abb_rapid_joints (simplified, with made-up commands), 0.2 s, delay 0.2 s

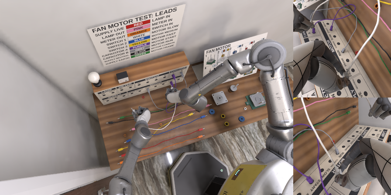R joints 120 52 -127 117 -131 49 -147, 624 -222 192, 48 -62 -62, 56 76 -32, 0, tips 17 40 134, 18 62 136, 7 49 68, -11 47 60. L joints 104 45 -125 103 -3 -15 43, 706 17 180, 80 2 -60, 16 95 25, 0, tips 17 -38 134, 17 -61 136, 7 -49 68, -11 -46 60. Torso joints 754. Base. Camera 480 174 1187, 22 -25 -94, -77 -64 -1
T_ROB_R: MoveAbsJ [119.9,52.3,-126.7,116.6,-130.7,48.9,-147.3], v10, fine, tool0;
T_ROB_R: g_MoveTo 0.0;
T_ROB_R: Set_thumb [16.8,40.0,133.7];
T_ROB_R: Set_index [18.3,62.5,135.7];
T_ROB_R: Set_middle [7.2,48.6,67.8];
T_ROB_R: Set_ring [-10.7,46.7,60.2];
T_ROB_L: MoveAbsJ [104.5,45.1,-124.7,103.3,-2.7,-15.0,42.9], v10, fine, tool0;
T_ROB_L: g_MoveTo 0.4;
T_ROB_L: Set_thumb [16.5,-38.5,134.2];
T_ROB_L: Set_index [17.2,-61.1,135.7];
T_ROB_L: Set_middle [6.9,-49.1,67.8];
T_ROB_L: Set_ring [-10.7,-46.1,60.3];
Set_torso [753.5];
Set_base [0.0,0.0,0.0];

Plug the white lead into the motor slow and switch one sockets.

T_ROB_R: MoveAbsJ [110.1,49.6,-125.7,110.4,-140.1,44.7,-146.5], v300, fine, tool0;
T_ROB_R: Set_thumb [20.8,67.8,121.7];
T_ROB_R: Set_index [22.7,33.4,121.8];
T_ROB_R: Set_middle [7.2,48.7,67.8];
T_ROB_R: Set_ring [-10.7,46.1,60.1];
T_ROB_L: MoveAbsJ [105.9,43.6,-123.6,95.2,-3.4,1.4,37.2], v200, fine, tool0;
T_ROB_L: g_MoveTo 0.2;
T_ROB_L: Set_thumb [20.4,-68.3,121.5];
T_ROB_L: Set_index [23.1,-33.0,121.9];
T_ROB_L: Set_middle [6.8,-48.6,67.7];
T_ROB_L: Set_ring [-10.6,-45.4,60.9];
